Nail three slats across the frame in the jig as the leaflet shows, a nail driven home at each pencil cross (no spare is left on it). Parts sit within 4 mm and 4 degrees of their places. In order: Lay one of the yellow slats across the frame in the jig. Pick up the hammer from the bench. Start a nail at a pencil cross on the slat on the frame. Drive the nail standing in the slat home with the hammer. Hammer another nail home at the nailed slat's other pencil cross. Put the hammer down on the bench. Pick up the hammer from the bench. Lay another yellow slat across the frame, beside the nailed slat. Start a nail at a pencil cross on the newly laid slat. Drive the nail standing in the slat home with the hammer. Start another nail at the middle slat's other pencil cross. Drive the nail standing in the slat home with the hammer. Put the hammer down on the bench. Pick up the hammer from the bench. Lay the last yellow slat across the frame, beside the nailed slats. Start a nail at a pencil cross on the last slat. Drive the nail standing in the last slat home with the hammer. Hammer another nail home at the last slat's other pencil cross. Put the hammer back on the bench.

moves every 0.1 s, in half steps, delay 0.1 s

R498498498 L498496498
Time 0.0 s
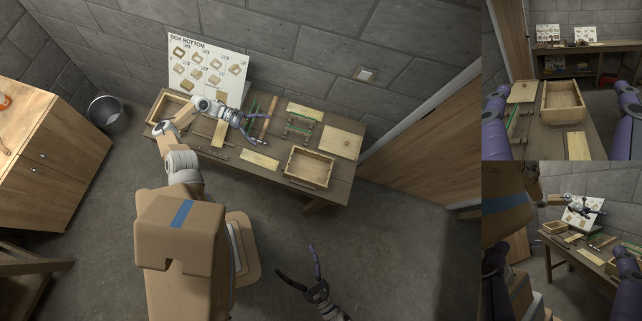C572 R542754243446507584584505554126t500426646i500574647e535744147 L516779379591507458458498409126t500575646i500426647e415761366

R498498500
R501502506501502496500
R504508519500506490500
R508512535502512484500
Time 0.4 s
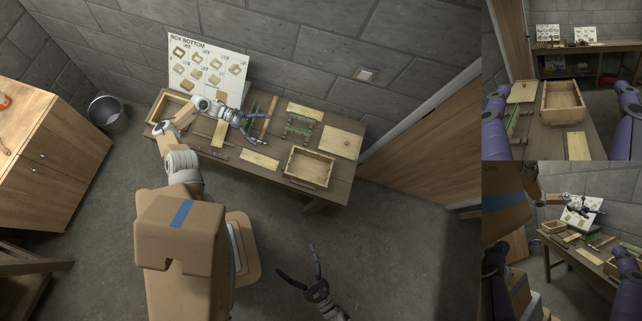C572 R543755244447508584585503553126t500426646i500574647e535744148 L516778379591507458458498409126t500575646i500426647e415761366

R516514549503518480500e496528519
R525514561503524476500e494536527
R536510568504530472500e491540531
R549504573504540472500e486546534
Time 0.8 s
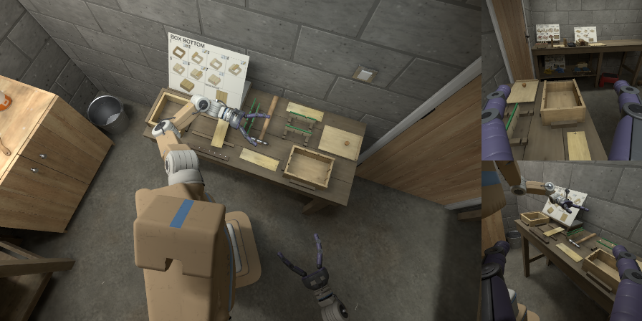C572 R548758257461514591591488541126t500426646i500574647e535750152 L516778379591507458458498409126t500575646i500426647e415761366

R562496568506548475500e479550536
R577486557507556479500e475554539
R590480539506564485500e468556540
R599478516504572491500e462558542
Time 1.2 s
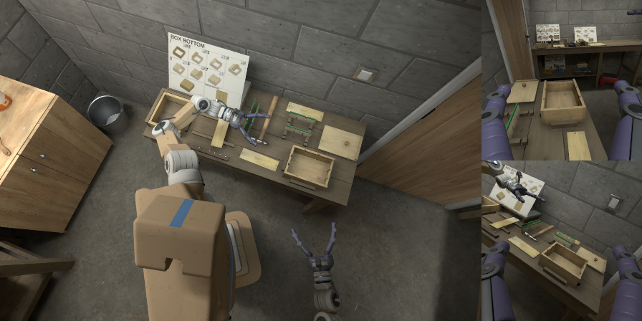C572 R564757271498514599596471506126t500426646i500574647e531760160 L516779379591507458458498409126t500575646i500426647e415761366

R603484489502574500500e457556544
R602494460500576510500e453554545
R593510433498578518500e447550545
R575528413496574526500e445544543
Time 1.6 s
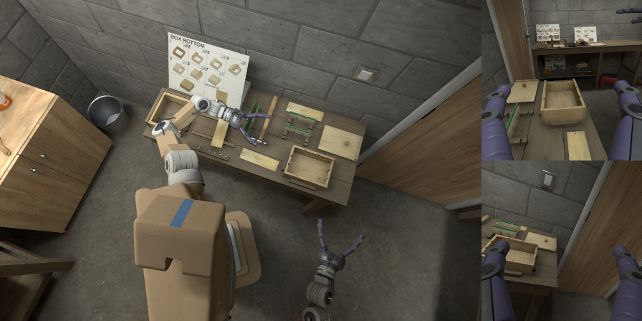C572 R587755267549515586586473456126t500426646i500574647e523771169 L516779379591507458458498409126t500575646i500426647e415761366

R556546398494570534500e445540541
R535558393493562537500e448534539
R515564397495554540500e453528536
R499564407495546540500e458520531
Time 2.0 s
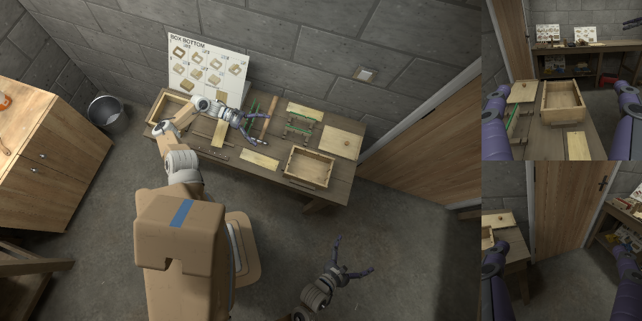C572 R599769243578537551557491418126t500426646i500574647e509781178 L516779379591507458458498409126t500575646i500426647e415761366

R486558419494538536500e466514525
R482546436496530528500e474510517
R484534455497520522500e484508509
R488518473499512514500e493502503
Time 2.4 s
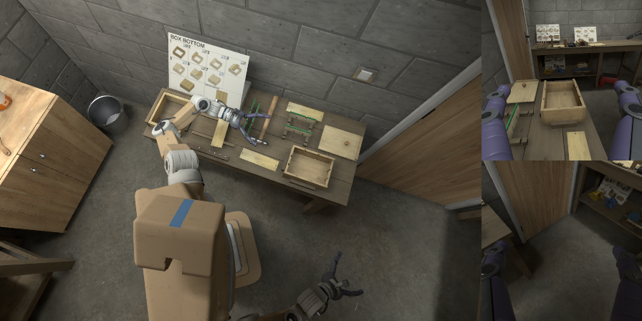C572 R596780230577554533540499408126t500426646i500574647e503784182 L516779379591507458458498409126t500575646i500426647e416761366

R495504487e501500496
R497500493e503500495
Re503500497
hold
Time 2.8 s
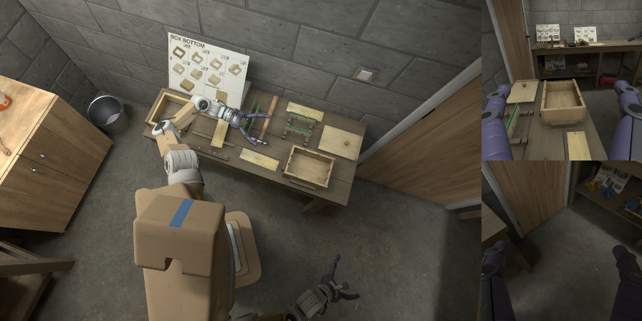C572 R595782228576557531537500407126t500426646i500574647e501784183 L516779379591507458458498409126t500575646i500426647e416761366

hold
L506502493506500501500
L524514483518498502500e502504498
L550522470531494501500e503506495
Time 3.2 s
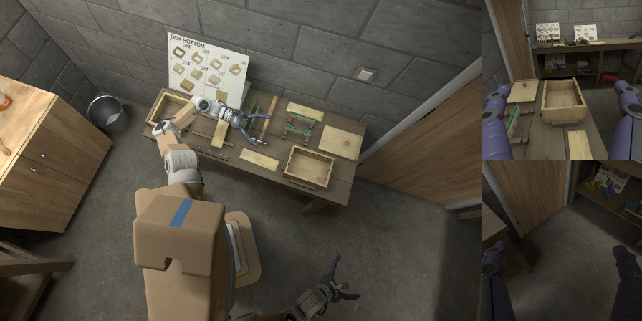C572 R595782228576557530537500407126t500426646i500574647e501784183 L519780378591510459459503409126t500575646i500426647e416761366

L569520456541488499500e502510492
L580502445545482494500e502512490
L578480436537478490500e503514488
L562458434528474486500e501514486
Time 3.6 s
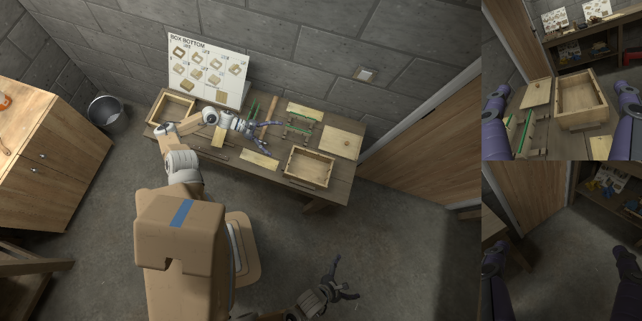C572 R595782228576557530537500407126t500426646i500574647e501784183 L536782367595517474470532410126t500575646i500426647e417764365

L542446440516472485500e499512485
L523446452505476489500e501510488
L510460467498482491500e502508492
L502478482
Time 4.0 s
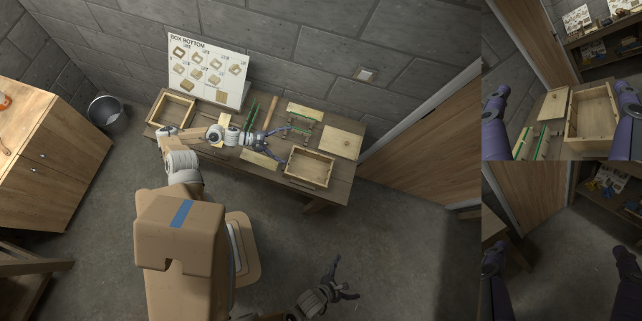C572 R595781228576557530537500407126t500426646i500574647e501784183 L542773359599511491487539409126t500575646i500426647e417765363

hold
hold
hold
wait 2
L497494495
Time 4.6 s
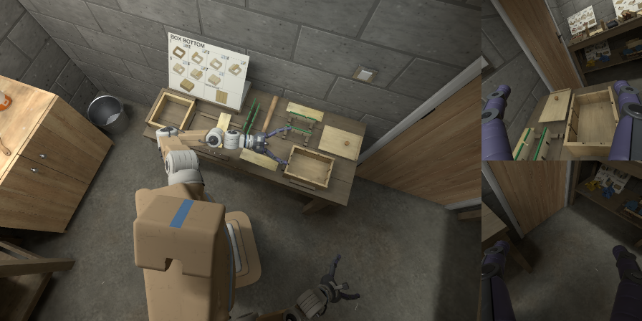C572 R595781228576557530537500407126t500426646i500574647e501784183 L543772357599510493490539408126t500575646i500426647e416766362

hold
hold
hold
L498496500500498500500
L503498507500494502500
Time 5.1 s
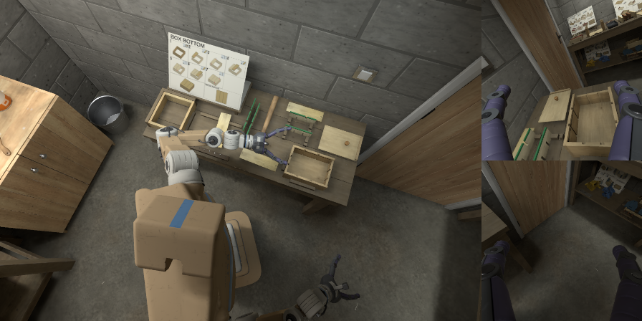C572 R595782228576557530537500407126t500426646i500574647e501784183 L543771357599510493490539408126t500575646i500426647e416766362

L512504517497484503500e518526477
L522510530495474505500e530546458
L529516533491466510500e546558443
L535524528486462515500e564564428
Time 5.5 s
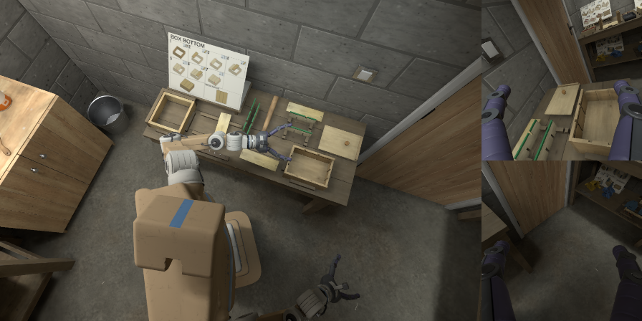C572 R595782228576557530537500407126t500426646i500574647e501784183 L546773363599513507502536407126t500575646i500426647e420771357

L540528511479464520500e583564414
L547528484474470523500e601556408
L551524454469480526500e613542401
L554514426469490530500e619524400
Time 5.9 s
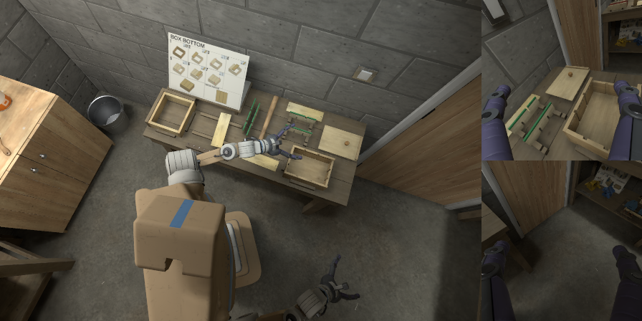C572 R595782228576558530537500407126t500426646i500574647e501784183 L556780364591531527520522405126t500575646i500426647e436784340

L551500405471500528500e616506406
L542488399474510525500e601492418
L532480407479514520500e583484433
L521478425484512515500
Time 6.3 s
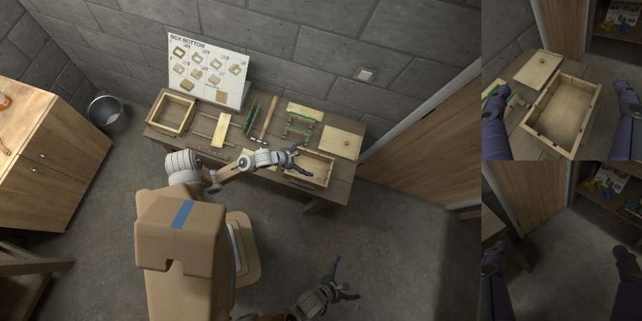C572 R596782227576557531537500407126t500426646i500574647e501784183 L566781344584552516515505401126t500575646i500426647e460787320

L511484453490508508500
L503490480495504503500
hold
hold
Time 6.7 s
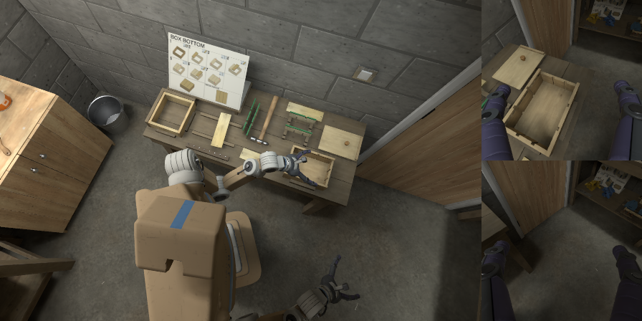C572 R595782227576557531537500407126t500426646i500574647e501784183 L569778335582557508510500401126t500575646i500426647e468784313

hold
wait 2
L498498502
hold
L498498502
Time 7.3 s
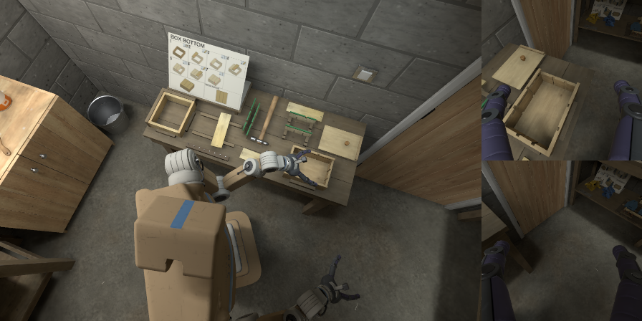C572 R595782227576557531537500407126t500426646i500574647e501784183 L569779335582557508510500401126t500575646i500426647e469784312

hold
hold
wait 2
Le506500512
hold
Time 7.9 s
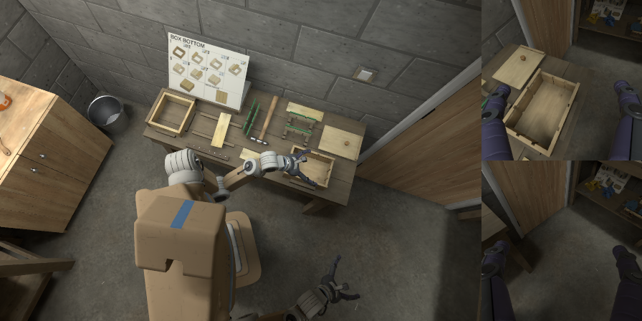C572 R595782227576557531537500407126t500426646i500574647e501784183 L569779335582557508510500401126t500575646i500426647e469784312

Le504498509
hold
hold
hold
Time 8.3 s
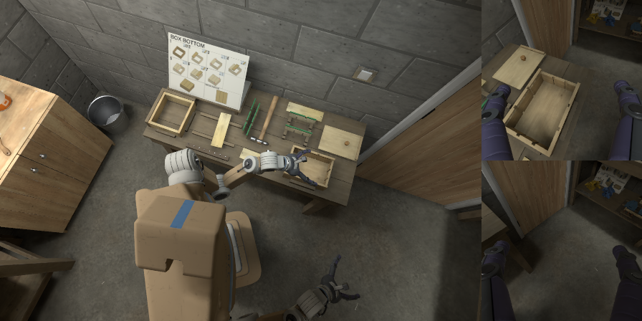C572 R595781227576557531537500407126t500426646i500574647e501784183 L569779336582557508510500401126t500575646i500426647e469784314

B500500502
B502501509
B504501519
B506502528
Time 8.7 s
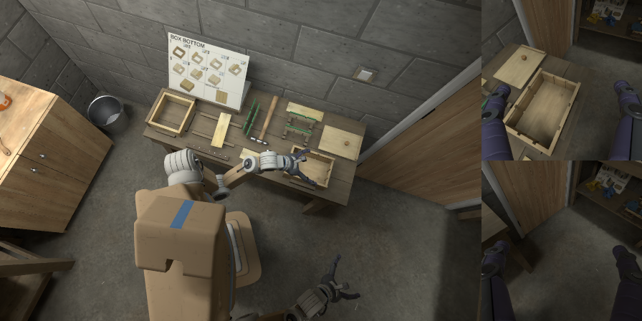C572 R596782229576557531538500408126t500426646i500574647e502784184 L568779337581557509511500401126t500575646i500426647e468784314

B507503537
B509504547
B511504554
B512505560
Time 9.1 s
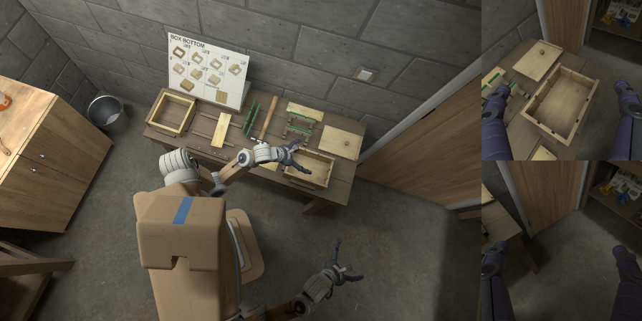C572 R600782246572557540548500412126t500426646i500574647e512784191 L561779351580557518522500402126t500575646i500426647e464784317

B513506568
B514506574
B515506576
B516506578
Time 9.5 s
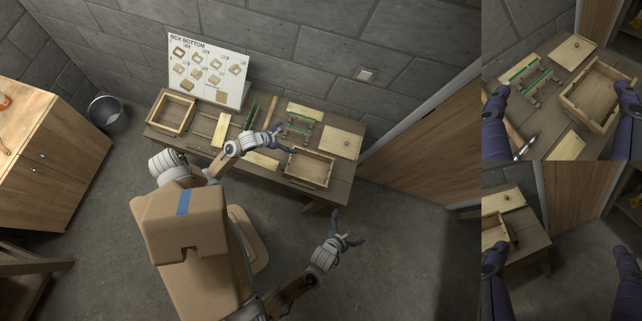C572 R602782279562557553565500424126t500426646i500574647e527784207 L543779373575557534541500409126t500575646i500426647e455784321

B516507579
B516507581
B515507581
B515506579
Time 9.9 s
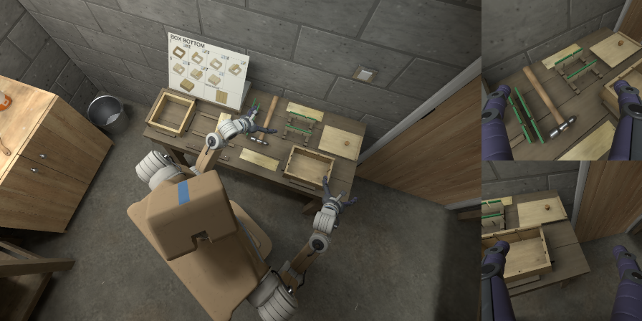C572 R597782317548558566581500441126t500426646i500574647e541784230 L517779395565557550562500421126t500575646i500426647e444784323

B514506572
B514506568
B512505563
B511504556
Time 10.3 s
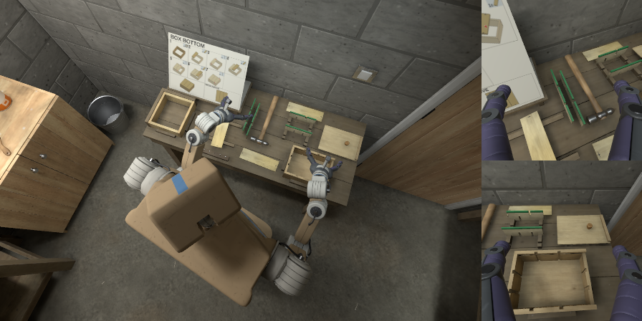C572 R583782352532557575592500461126t500426646i500574647e548784254 L487779409552557564578500437126t500575646i500426647e433784322

B510504549
B508503541
B506502532
B504502522
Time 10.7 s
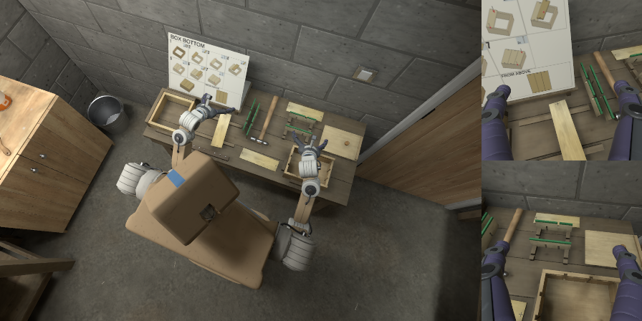C572 R569782373520558579597500476126t500426646i500574647e550784270 L466779415541557571586500450126t500575646i500426647e425784321

L499496496 B503501512
hold
hold
hold
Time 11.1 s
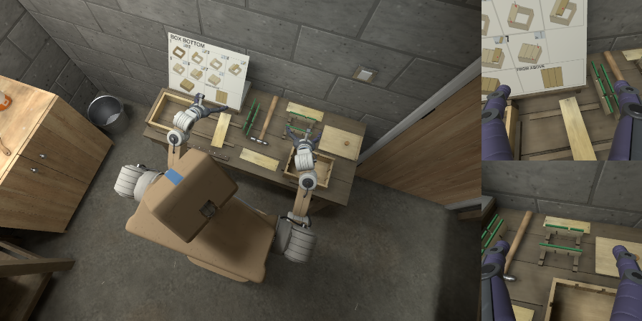C572 R565782378516557580598500480126t500426646i500574647e550784275 L460779416538557573589500454126t500575646i500426647e423784320

hold
hold
Re512498503
Re530492503
